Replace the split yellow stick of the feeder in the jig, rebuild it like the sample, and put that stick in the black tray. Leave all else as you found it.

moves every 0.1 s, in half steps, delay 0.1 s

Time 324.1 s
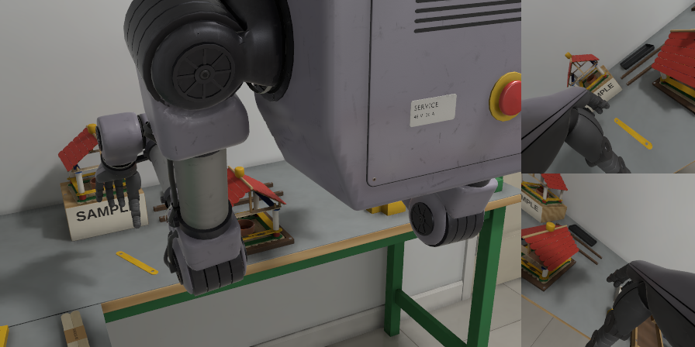C522 R547606535500600500461500592096t515488623i526605624m505606625r484606622l460602603e570602448 L428621502500600500539500408096t515512623i526395624m505394625r484394622l460398603e477599416

hold
Lm500502500
Lm500519499r501511501l501502501
Lm500544485r504542494l505524507
Li500501500m500554462r505562467l511553495
Lm500539457r503549448l512559467
Lm500516470r501520459l507536454
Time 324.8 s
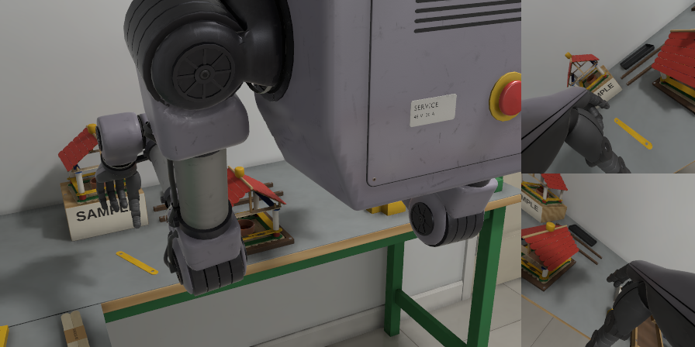C522 R547606535500600500461500592096t515488623i526605624m505606625r484606622l460602603e570602448 L428621502500600500539500408075t515512623i526396625m505448598r489451601l469441605e477599416

Lm500504488r500503481l501509467
Lm500501494r500501493l499498486
Li500501501m500500496r500500495l500499494
L497492502503502501500t500497501i499508501
L489480505508506502500t500493501i499511501
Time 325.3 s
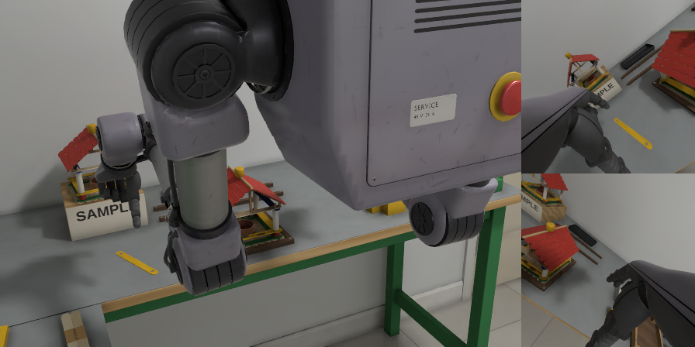C522 R547606535500600500461500592096t515488623i526605624m505606625r484606622l460602603e570602448 L428621503500600500539500408071t515512623i526396625m505456575r489460567l473462561e477599416

L478458506519516507500t500490501i499512500r500500499
L469436507528524511500t500489500i499510495
L468426501532532513500t500490498i499510491
L472422493532538518500t500490493i499510487
L480432479529542520500t500490489i500504493
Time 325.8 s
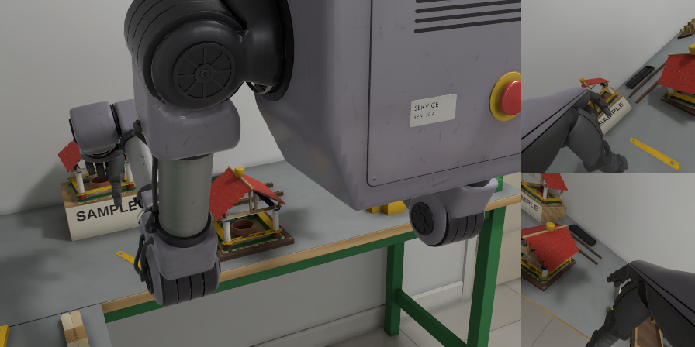C522 R547606535500600500461500592096t515488623i526605624m505606625r484606622l460602603e570602448 L421606505493597522518523404045t515496623i524417619m505456575r489460566l473462560e468600411

L490450469523544521500t500490486i500504493
L500470455516546523500t500494497i500503499m500500499
L509488443510548524500t500491502i499511495m500500497r500500498l500500498
L516512431502550522500t500499497i500501499m500501500r500499500l500500499
L521532419494550520500t501496495i500503498m500501500r500499500
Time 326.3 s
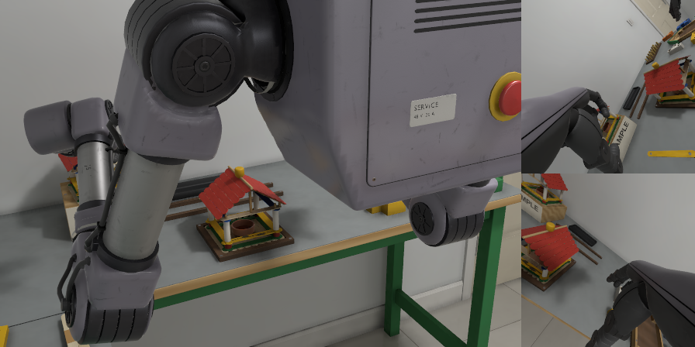C522 R547606535500600500461500592096t515488623i526605624m505606625r484606622l460602603e570602448 L420596494486590542472537411025t515482614i523428609m505456573r489460565l473462559e449600391

L522550409487548517500t500503496i500496501m500500501r500500501l500500501
L523560404482546513500t500502498
L523564404479542508500
L519564401477538505500
L517564398474536504500i500499500
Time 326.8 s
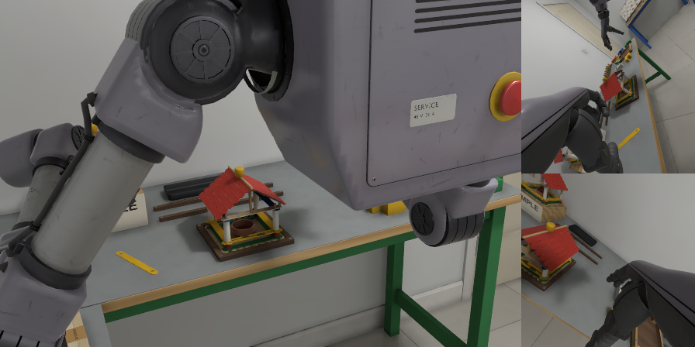C522 R547606535500600500461500592096t515488623i526605624m505606625r484606622l460602603e570602448 L426610469490593534433519428028t516483608i524424610m505457574r489460566l473462559e432589363

L515562395473534502500
L513556396474532500500
L511554392473530498500
L509548396472526496500
L508542399474524495500
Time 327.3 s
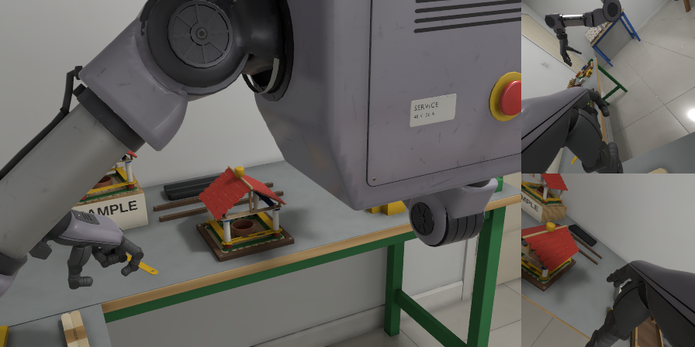C522 R547606535500600500461500592096t515488623i526605624m505606625r484606622l460602603e570602448 L431625441496599514414504449029t516484608i524424610m505456574r489460566l473462559e421572345

L505530417479520496500
L500518443485514498500
L500510469
L500504488496502498500
hold
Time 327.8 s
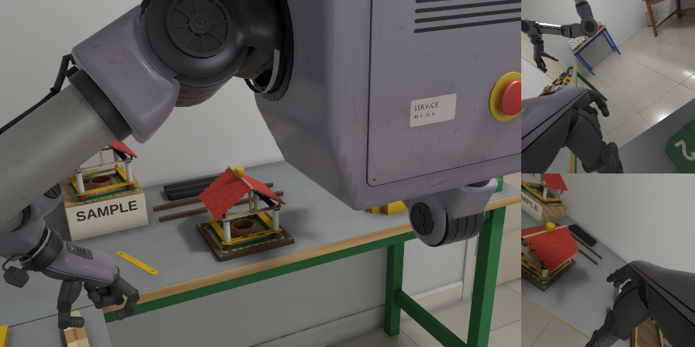C522 R547606535500600500461500592096t515488623i526605624m505606625r484606622l460602603e570602448 L432631424500600501408500460029t516484608i524423610m505456574r489460566l473462559e416560340

hold
hold
R500496500 L500496500
R500484500e500484500 L500484500e503488501
R500468500e502466499 L500468500e504474500
R500454500e500456500 L500456500e500456500
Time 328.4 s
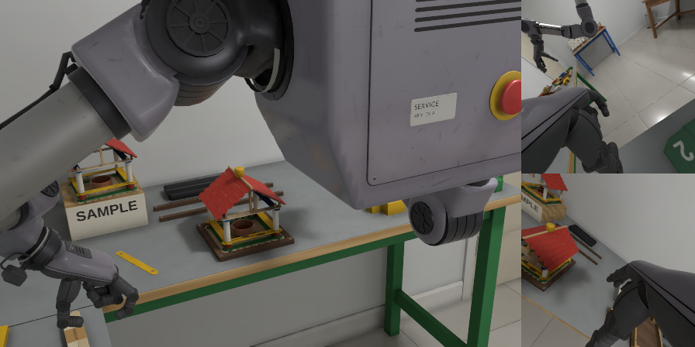C522 R547604535500600500461500592096t515488623i526605624m505606625r484606622l460602603e569599448 L432629424500600500408500461029t516484608i524423610m505456574r489460566l473462559e416557340

R500448500e498456504 L500448500e488438500
R498448501e497456507 L500448500e489440502
R500456500e498458501 L500456500e498454501
R502460499e500460500 L500460500e500460500
R502460499e500460500 L500460500e500458500
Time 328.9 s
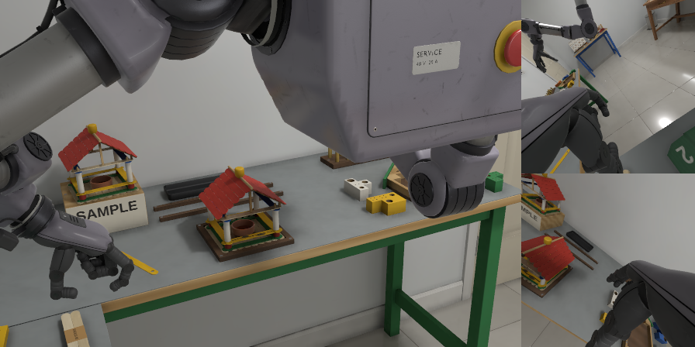C522 R547592535500600500461500592096t515488623i526605624m505606625r484606622l460602603e569589449 L432617424500600500408500461029t516484608i524423610m505456574r489460566l473462559e414545340

R498460501e500460500 L500460500e500462500
R500462500e500460500 L500462500e502462499
R500464500e501460497 L500464500e504468500
R500474500e505464492 L500474500e518488498
hold
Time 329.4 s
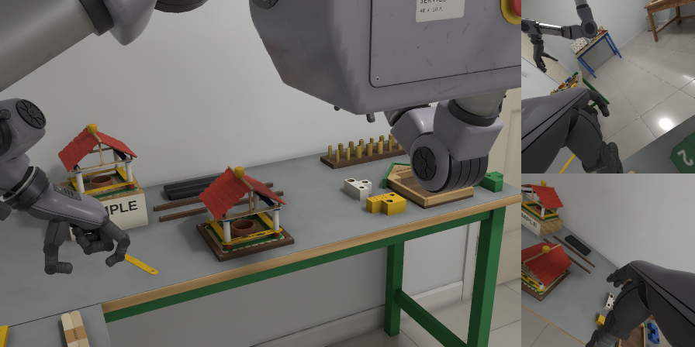C522 R547581535500600500461500592096t515488623i526605624m505606625r484606622l460602603e569578448 L432606424500600500408500461029t516484608i524423610m505456574r489460566l473462559e415534340

hold
hold
hold
L500498500
hold
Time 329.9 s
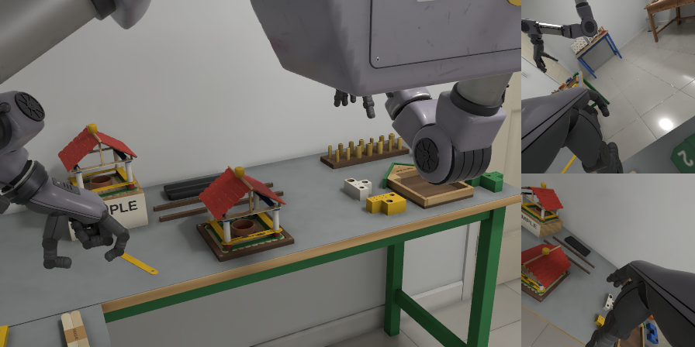C522 R547580535500600500461500592096t515488623i526605624m505606625r484606622l460602603e570576448 L432605424500600500408500461029t516484608i524423610m505456574r489460566l473462559e416534340

B503497500
B508492500
B514485500
B520479500
B525474500
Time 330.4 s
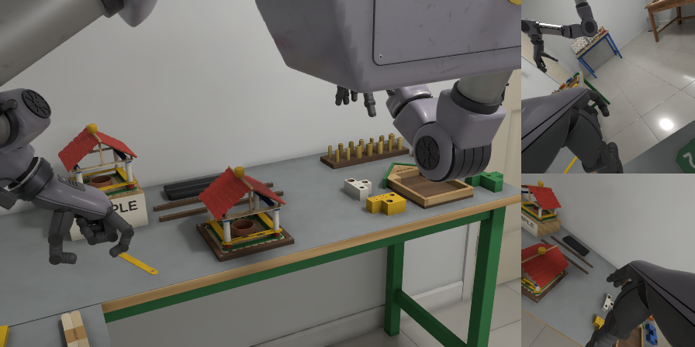C522 R548580539500600500461500592096t515488623i526605624m505606625r484606622l460602603e571576452 L434605428500600500408500461029t516484608i524423610m505456574r489460566l473462559e418534344

B530469500
B534465500
B538460500
B541457500
B544454500
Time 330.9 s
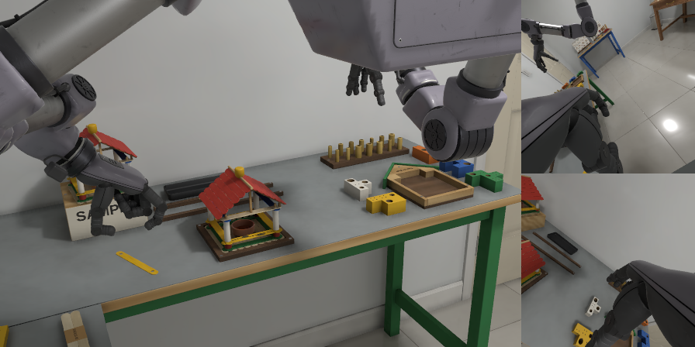C522 R558580562500600500461500592096t515488623i526605624m505606625r484606622l460602603e581576474 L443605451500600500408500461029t516484608i524423610m505456574r489460566l473462559e427534367

B547451500
B549449500
B550449500
B548450499
B548450499
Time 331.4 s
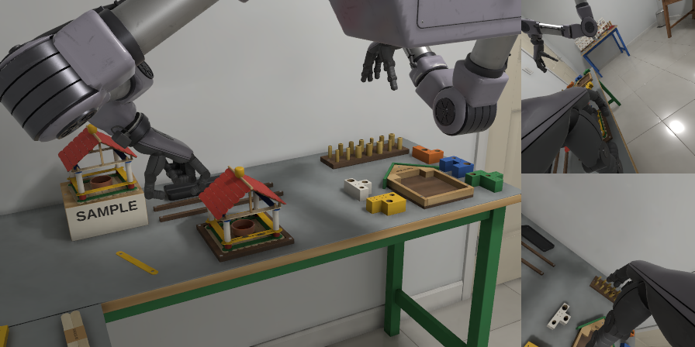C522 R573580596500600500461500592096t515488623i526605624m505606625r484606622l460602603e595576508 L458605485500600500408500461029t516484608i524423610m505456574r489460566l473462559e442534401

B546452500
B545453500
B542456500
B539460500
B535464500
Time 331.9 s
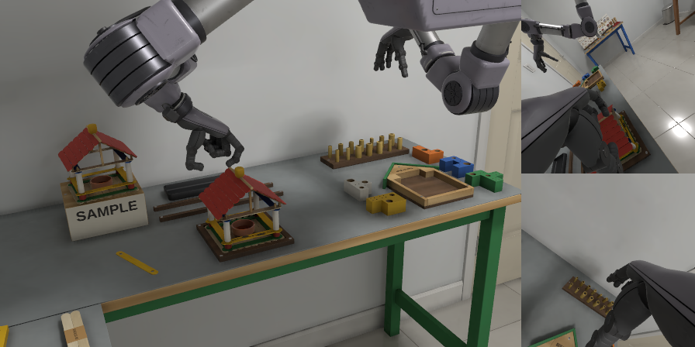C522 R587580629500600500461500592096t515488623i526605624m505606625r484606622l460602603e610576541 L472605518500600500408500461029t516484608i524423610m505456574r489460566l473462559e456534434

B531468500
B526473500
B521478500
B515484500
B510489500
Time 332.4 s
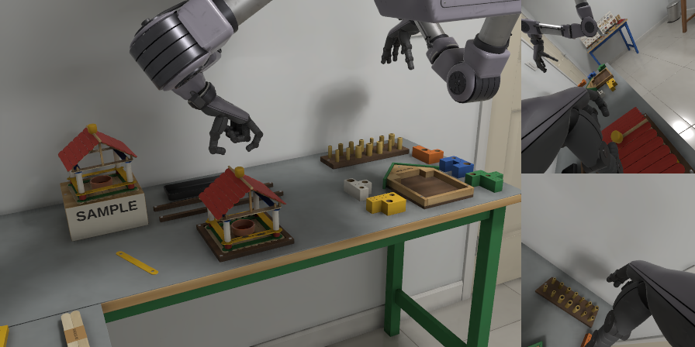C522 R596579650500600500461500592096t515488623i526605624m505606625r484606622l460602603e619576563 L481604539500600500408500461029t516484608i524423610m505456574r489460566l473462559e465534455

hold
hold
hold
hold
hold
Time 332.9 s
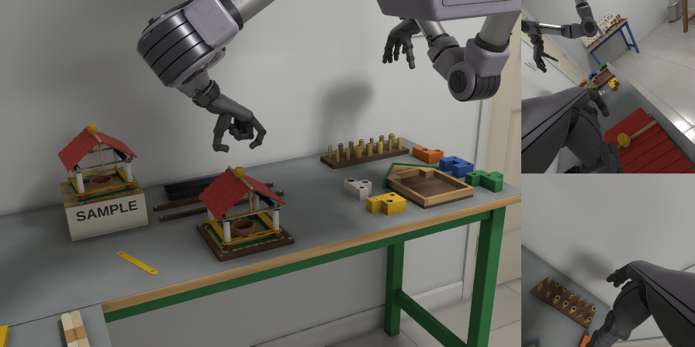C522 R597580653500600500461500592096t515488623i526605624m505606625r484606622l460602603e620576566 L482604542500600500408500461029t516484608i524423610m505456574r489460566l473462559e466534458

hold
L498522501t500497501i500502500
L498544504t500494501i500505500
L503560505t500494500
L501564502i500505500
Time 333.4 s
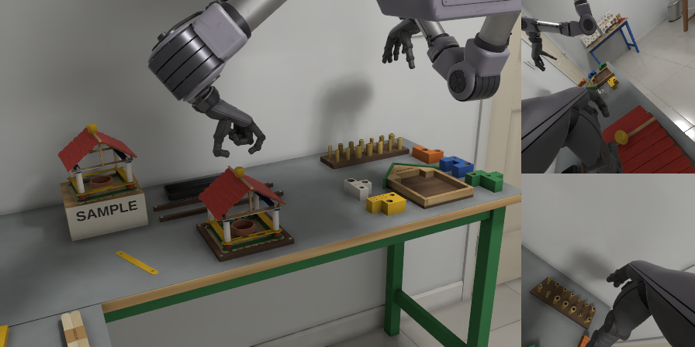C522 R597580653500600500461500592096t515488623i526605624m505606625r484606622l460602603e620576566 L482609543501600500408501461025t516481609i523426610m505456574r489460566l473462559e472541459

L502548499t500498500i500505500
L500524500t500498500i500505500
L498508501i500505500
Lt500498500i500505500
Lt500497500i500505500
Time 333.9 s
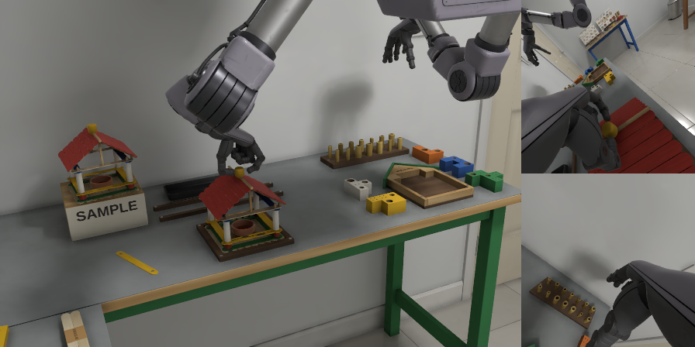C522 R597580653500600500461500592096t515488623i526605624m505606625r484606622l460602603e620576566 L482619543500600500408500461016t516476608i523434610m505456574r489460566l473462559e482554461

Lt500497500i500505500
Lt500497500i500505500
Lt500501500i500505500
Lt500500499i500501499
Lt500496498i500503497m500500499r500500499l500500499
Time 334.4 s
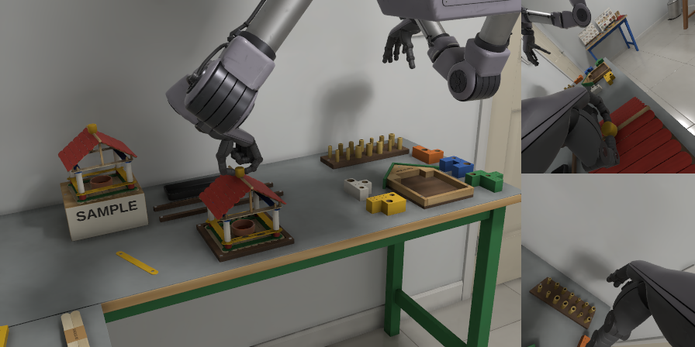C522 R597580653500600500461500592096t515488623i526605624m505606625r484606622l460602603e620576566 L482619543500600500408500461010t516473609i522441610m505456574r489460566l473462559e482554461

Lt501492497i500505496m500500497r500500497l500500497
Lt501492498i500506497
Lt501492498i500507497m500500497r500500497l500500498
Lm500500497r500500497l500500498
L500496500i500508497m500500497l500500498
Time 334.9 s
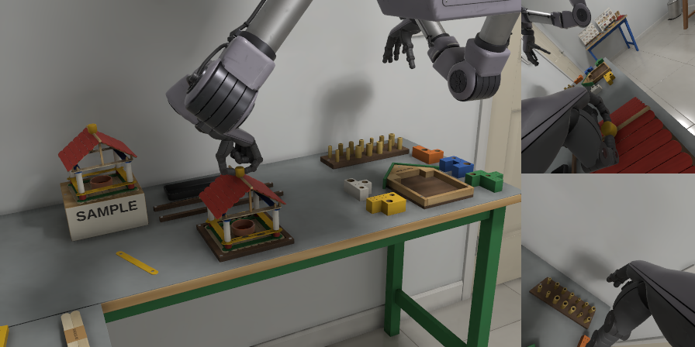C522 R597580653500600500461500592096t515488623i526605624m505606625r484606622l460602603e620576566 L482619543500600500408500461008t516472608i522441609m505456571r489460563l473462557e482554461

L500482500m500500497r500500497l500500498
L503466501
L515460509m500500497r500499497l500499498
L534464521
L561472538m500500497r500499498l500499498
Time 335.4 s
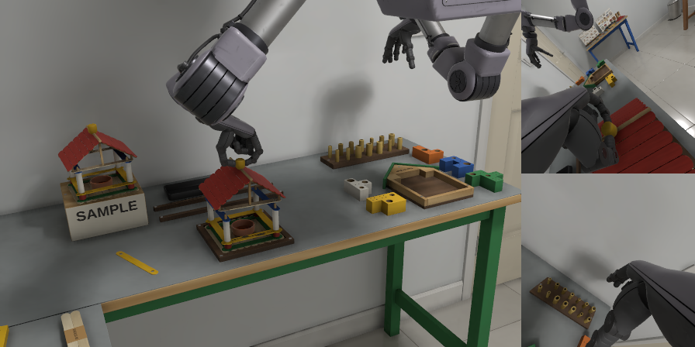C522 R597580653500600500461500592096t515488623i526605624m505606625r484606622l460602603e620576566 L484613544500600500408500461008t515472608i522441610m505456566r488459558l473462554e478550460

L580482549
L590494555
L593506555m500499499r500499499l500499499
L590518555
L589532553
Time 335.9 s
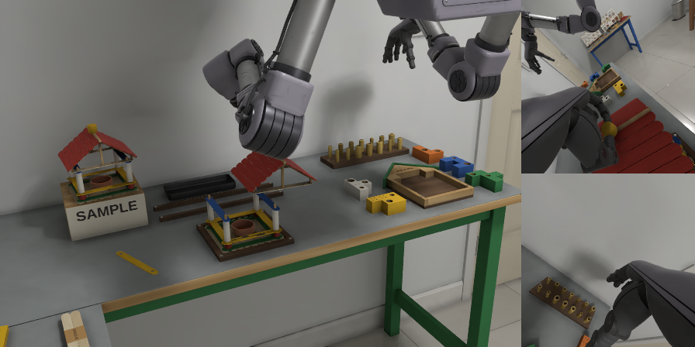C522 R597580653500600500461500592096t515488623i526605624m505606625r484606622l460602603e620576566 L504610556500600500408500461008t515472608i522441610m505456563r488458556l472461552e506573474

L580548547
L570564541
L556580534
L538588524
L522584512
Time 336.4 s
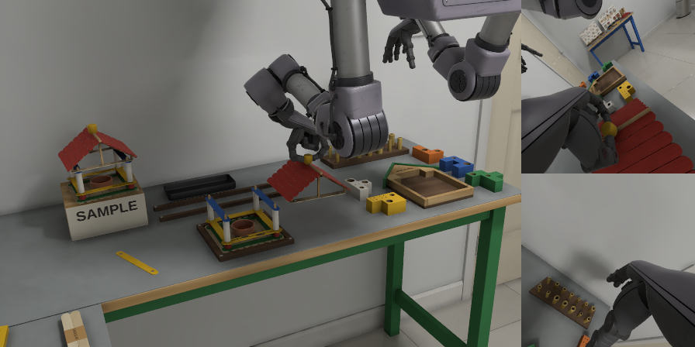C522 R598580653500600500461500592096t515488623i526605624m505606625r484606622l460602603e620576566 L525625568501600500408501461009t515472608i522441610m505455563r488458556l472460551e543580495

L510570505501500502500
L503546501
L500528500
hold
hold
